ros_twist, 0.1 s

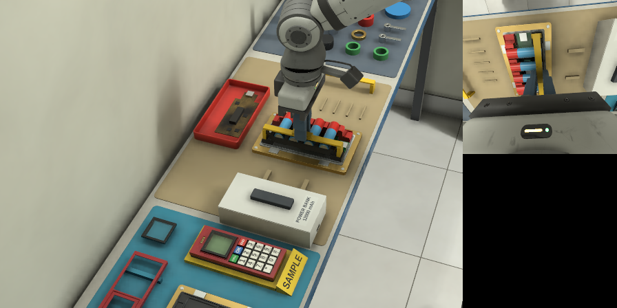R 616 65 57, 0 0 -100, 8 100 0, 11. Camera 387 948 896, 28 -66 -70, -95 -32 -7

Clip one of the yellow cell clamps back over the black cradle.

twist: {linear: {x: 0.000, y: 0.000, z: 0.000}, angular: {x: 0.00, y: 0.00, z: 0.00}}
gripper: {position: 0.000}
